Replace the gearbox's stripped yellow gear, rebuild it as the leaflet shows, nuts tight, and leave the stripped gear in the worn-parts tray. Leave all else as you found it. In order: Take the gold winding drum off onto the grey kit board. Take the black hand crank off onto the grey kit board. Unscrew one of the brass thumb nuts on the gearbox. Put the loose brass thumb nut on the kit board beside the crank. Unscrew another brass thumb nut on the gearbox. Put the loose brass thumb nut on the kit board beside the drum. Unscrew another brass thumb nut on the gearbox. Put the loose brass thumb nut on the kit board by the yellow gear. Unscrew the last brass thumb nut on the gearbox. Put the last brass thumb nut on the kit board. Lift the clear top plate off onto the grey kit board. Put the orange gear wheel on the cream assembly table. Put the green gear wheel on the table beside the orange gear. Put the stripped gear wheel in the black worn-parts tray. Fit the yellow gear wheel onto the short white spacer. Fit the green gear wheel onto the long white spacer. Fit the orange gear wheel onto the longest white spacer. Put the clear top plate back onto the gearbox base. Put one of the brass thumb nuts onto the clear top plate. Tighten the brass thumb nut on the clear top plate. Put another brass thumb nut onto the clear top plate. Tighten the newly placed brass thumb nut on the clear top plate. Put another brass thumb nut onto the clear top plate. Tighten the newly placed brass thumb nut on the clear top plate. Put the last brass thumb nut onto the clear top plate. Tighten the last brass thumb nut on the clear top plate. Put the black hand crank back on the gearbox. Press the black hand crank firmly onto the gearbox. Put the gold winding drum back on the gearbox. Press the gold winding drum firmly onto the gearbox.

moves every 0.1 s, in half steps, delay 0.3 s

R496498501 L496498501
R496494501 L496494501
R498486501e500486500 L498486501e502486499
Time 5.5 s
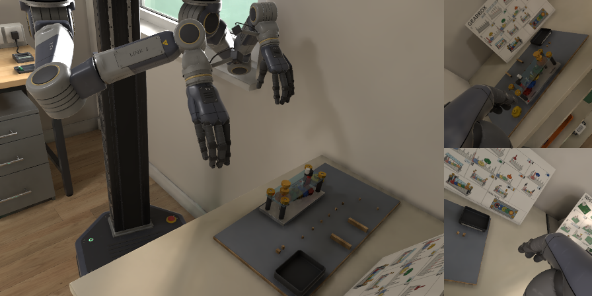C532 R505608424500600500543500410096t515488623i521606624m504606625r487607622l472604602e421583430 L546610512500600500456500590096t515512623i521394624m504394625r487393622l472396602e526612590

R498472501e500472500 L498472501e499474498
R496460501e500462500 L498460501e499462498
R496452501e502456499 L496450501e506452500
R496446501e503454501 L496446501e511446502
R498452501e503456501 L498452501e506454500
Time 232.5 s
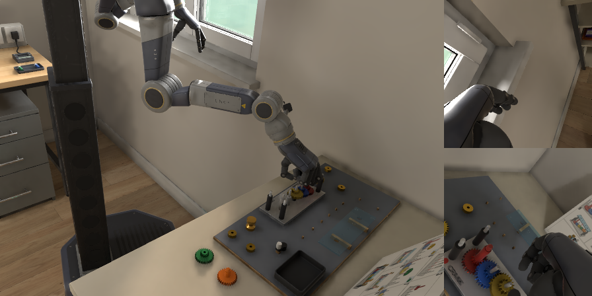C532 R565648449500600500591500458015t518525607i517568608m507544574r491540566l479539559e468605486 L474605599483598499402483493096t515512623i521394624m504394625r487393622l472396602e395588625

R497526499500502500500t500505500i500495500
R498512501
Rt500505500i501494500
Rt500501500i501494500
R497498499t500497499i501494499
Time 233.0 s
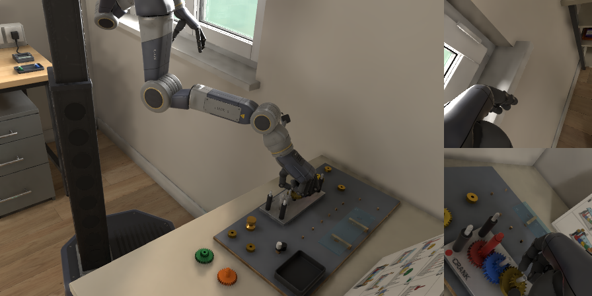C532 R565657449500600500590500457010t518529607i517564608m507544574r491540566l479539559e467605486 L474605599483598499402483493096t515512623i521394624m504394625r487393622l472396602e395588625

Rt500499499i500498499
Rt500502498i500498498m500500497r499500498l500501498
Ri500498498r500500497
R498496501m500500497l500500497
R498486501t500501500i500497499m500500497r500500497l500500498
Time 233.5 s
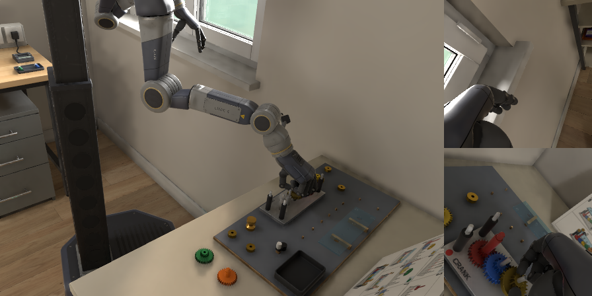C532 R565657449500600500590500457009t517528606i518561608m507544574r490540565l479539559e467605486 L474605599483598499402483493096t515512623i521394624m504394625r487393622l472396602e395588625

R497474499m500500497l500501498
R497458499r500501498e501500491
R498442494500502500500r500501499
R495440468500518500500
R491450440502534499500
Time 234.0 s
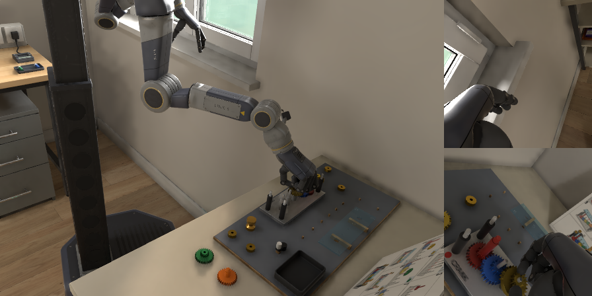C532 R564652449500600500591500458008t518530606i518561608m507544569r490540561l478540555e467605486 L474605599483598499402483493096t515512623i521394624m504394625r487393622l472396602e395588625

R488472415502544499500
R487490400500548500500
R487498394500550500500
R487498394500554500500
R485498395498558501500
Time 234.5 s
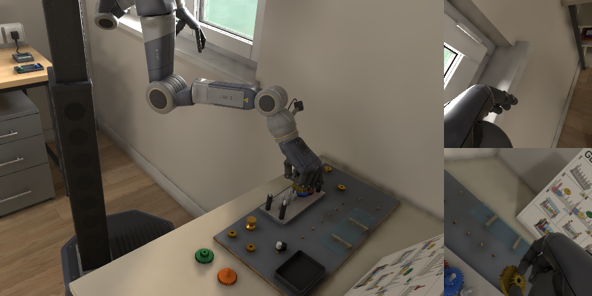C532 R562642432500600500572500431007t518530606i518561608m507544568r490541561l478540555e474604483 L474605599483598499402483493096t515512623i521394624m504394625r487393622l472396602e395588625

R486500397498560501500t500502499i501496498m500500499
R486500397498558501500t500503499i501495498r500501499l500500499
R486504399498554501500m500500498r500501498l500500498
R486526409500552500500m500501498
R488548428500548500500m500501498r499501498
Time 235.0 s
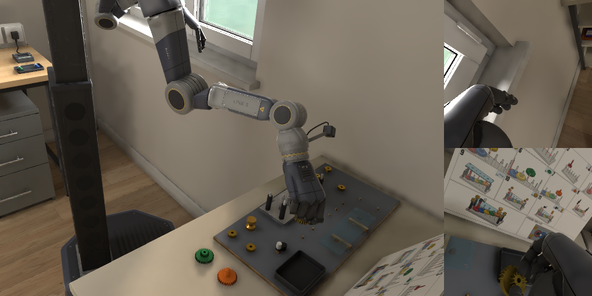C532 R558642402500600500526500403007t518530606i518561608m507544568r490541561l478541555e489599475 L474605599483598499402483493096t515512623i521394624m504394625r487393622l472396602e394588625

R492556456498542501500l500501499
R496552484498534501500
R499534498497518499500
R498516501497506499500
R497506503m500500499
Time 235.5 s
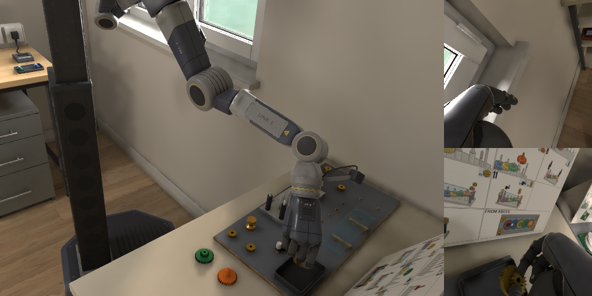C532 R556654386500600501483501401007t518531607i518561609m507545565r490543558l478541553e502589464 L474605599483598499402483492096t515512623i521394624m504394625r487393622l472396602e394588625

Rt500501499i501496498m500499500r500499500l501499501
Rm500499502r500499501
Rr500499502
R498502501l500500501
R498516501
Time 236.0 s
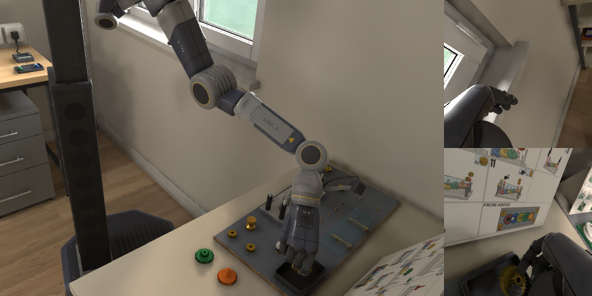C532 R556656386500600500481500402007t518531607i518561609m507544566r490542558l478541553e502589463 L474605599483598499402483493096t515512623i521394624m504394625r487393622l472396602e394588625

R498530501
R496528501
R497518499500500500500
R497510499
R498506501
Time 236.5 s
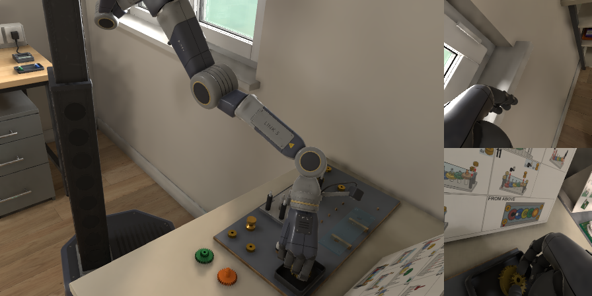C532 R556662386500600500481500402007t518531607i518561609m507544567r490541560l478541554e503587461 L474605599483598499402483493096t515512623i521394624m504394625r487393622l472396602e395588625

R498504501
R498500501
hold
hold
hold
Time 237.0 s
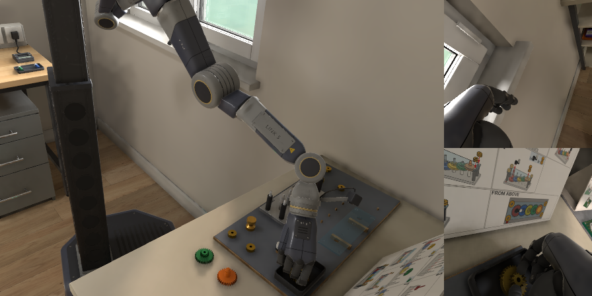C532 R556664386500600500481500402007t518531607i518561608m507544567r490541560l478541554e504586460 L474605599483598499402483493096t515512623i521394624m504394625r487393622l472396602e395588625

Ri500497499m500500501
Rt500500499i500499500
Rt500499500i500501500m500500499
Rt500497500i500502500m500500499
Rt500496501i500503500
Ri500503499
Rt500499500i500503500m500500501
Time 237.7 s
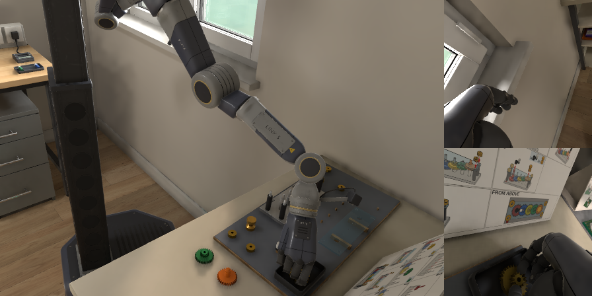C532 R556664386500600500481500402009t518529606i518562609m507544567r490541560l478541554e504586460 L474605599483598499402483493096t515512623i521394624m504394625r487393622l472396602e395588625

Ri500503500m500500502r500500501l500500501
R498494501i499501500m500500504r500499503l500500502
R498480501t499501500m500500505r500498503
R498462501t499499500i499502500m499500505r500498503l500500502
R497440503500494500500i500502500r500500502
R499422509500488500500r500500502l500500502
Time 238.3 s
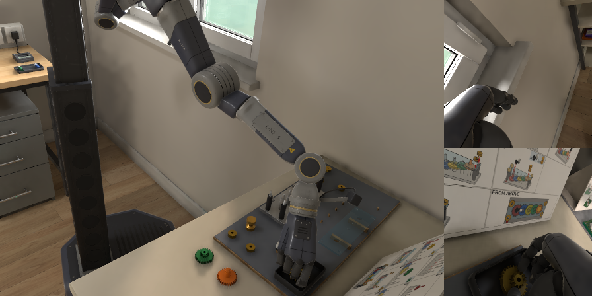C532 R556663386500600500481500402013t518527607i518567608m507544570r490541562l478541556e503587461 L474605599483598499402483492096t515512623i521394624m504394625r487393622l472396602e395588625

R507416530500480500500i500500499m500500501l501500501
R515422554500476500500r500500502l501500501
R523450579501472502500
R531478595501470502500l500499501
R533492601500468500500
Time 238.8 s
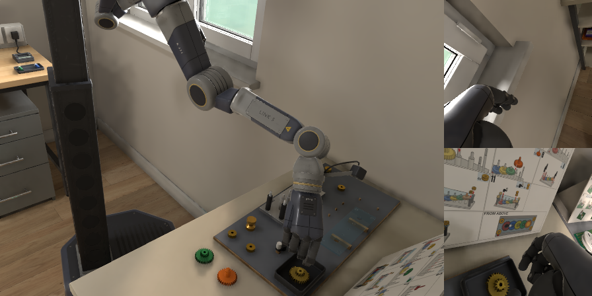C532 R558644391500600500492500400015t517526607i517568608m506544574r490540565l478540558e499593470 L474605599483598499402483492096t515512623i521394624m504394625r487393622l472396602e395588625

R531498602502468499500
R531500602502466499500l501499501
R533500601502464499500
R533498601500462500500
R532498599500462500500
